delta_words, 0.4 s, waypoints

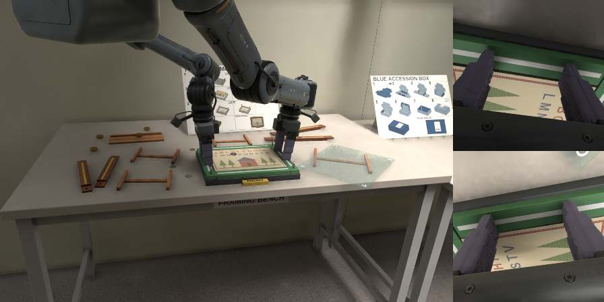R 202 439 1111, -10 99 -2, 21 0 -98, 71. L -54 438 1056, 8 100 2, -21 0 98, 72. Base. Camera 485, 1 37 93, 100 -3 0

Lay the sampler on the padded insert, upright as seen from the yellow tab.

R right 3 down 1 tipaway 0 open 1 L left 3 up 2 near 1 close 1 B500500500
